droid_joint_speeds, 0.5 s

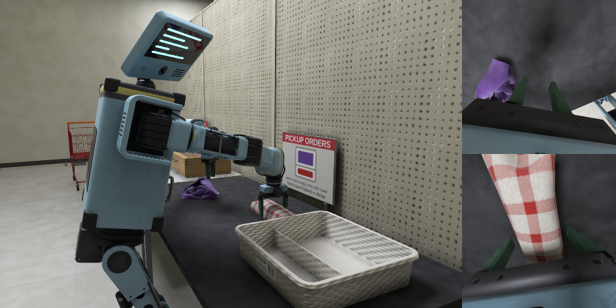R joints 88 -3 -102 42 89 -72 -41, 560 -15 843, -1 0 -100, 100 -5 -1, 105. L joints 95 63 -94 119 -98 82 11, 387 293 961, 0 -1 -100, -72 -69 1, 42. Torso joints 497. Base. Camera -167 -1201 1319, 40 90 -16, 91 -41 -1

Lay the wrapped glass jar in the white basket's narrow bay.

[-0.07, -0.05, 0.00, -0.13, -0.02, 0.04, -0.07, 0.05, 0.00, 0.00, 0.00, 0.00, 0.00, 0.00, 0.00, 0.62, 0.000, 0.000, 0.000, 0.000]
